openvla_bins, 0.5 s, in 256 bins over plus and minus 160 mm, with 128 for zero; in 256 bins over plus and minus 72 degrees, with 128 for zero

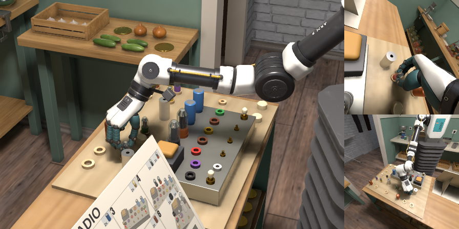R -127 83 1413, 0 85 53, -82 31 -49, 13, tips 15 32 124, 24 61 125, 6 58 125, -10 40 60, -21 40 54. Base. Camera 882, 0 -85 -53

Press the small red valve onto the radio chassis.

129 115 119 128 128 128 0 128 128 128 128 128 128 128 128 128 128 129 126 127 129 126 128 128 128
